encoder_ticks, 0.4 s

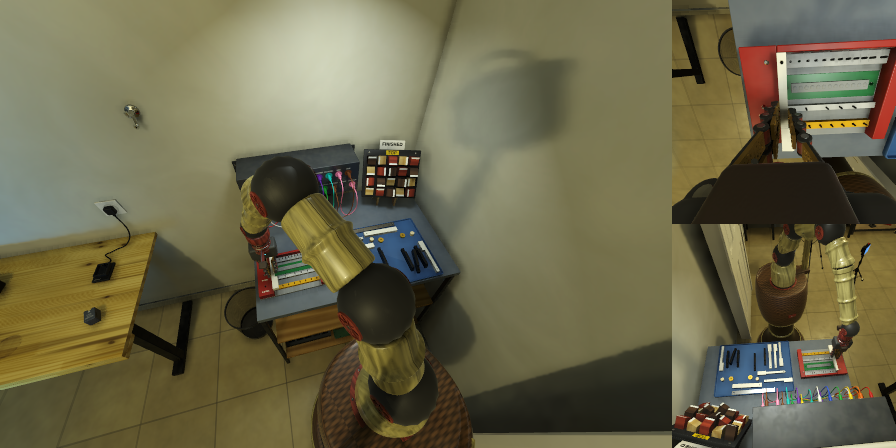R joints -8 27 33 87 0 33 27, 604 85 80, 0 0 -100, -32 -95 1, 12. Torso joints 276. Base. Camera 45 152 963, 54 -36 -76, -55 -84 1
1952,2352,2419,3043,2045,2425,2358,12,276,0,0,2048

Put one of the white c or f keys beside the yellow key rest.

1953,2356,2422,3042,2048,2416,2355,9,276,0,0,2048
